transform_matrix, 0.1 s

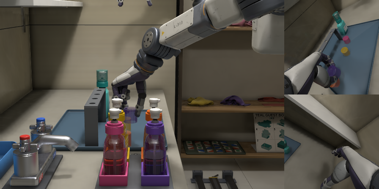R 569 -258 393, 0 0 -100, 100 0 0, 96, tips 15 -12 123, 21 106 124, 4 106 125, -13 107 122, -28 104 102. L 479 295 94, 1 0 -100, -89 46 -1, 29, tips 15 -24 124, 25 -67 125, 5 -67 125, -10 -40 60, -21 -40 54. Base. Camera 244 1483 377, 16 -97 -19, -99 -17 0
right matrix: 0.000 1.000 0.000 0.569 1.000 0.000 0.002 -0.258 0.002 0.000 -1.000 0.393; gripper: 0.096; thumb: 0.015 -0.012 0.123; index: 0.021 0.106 0.124; middle: 0.004 0.106 0.125; ring: -0.013 0.107 0.122; little: -0.028 0.104 0.102
left matrix: -0.461 -0.887 0.015 0.479 -0.888 0.461 -0.003 0.295 -0.004 -0.014 -1.000 0.094; gripper: 0.029; thumb: 0.015 -0.024 0.124; index: 0.025 -0.067 0.125; middle: 0.005 -0.067 0.125; ring: -0.010 -0.040 0.060; little: -0.021 -0.040 0.054
base: 0.000 0.000 0.000

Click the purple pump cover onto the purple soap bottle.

right matrix: 0.000 1.000 0.001 0.568 1.000 0.000 0.001 -0.258 0.001 0.001 -1.000 0.393
left matrix: -0.462 -0.887 0.011 0.459 -0.887 0.462 -0.004 0.345 -0.001 -0.011 -1.000 0.141; gripper: 0.014; thumb: 0.019 -0.059 0.111; index: 0.022 -0.048 0.119; middle: 0.005 -0.051 0.118; ring: -0.010 -0.041 0.058; little: -0.021 -0.041 0.053
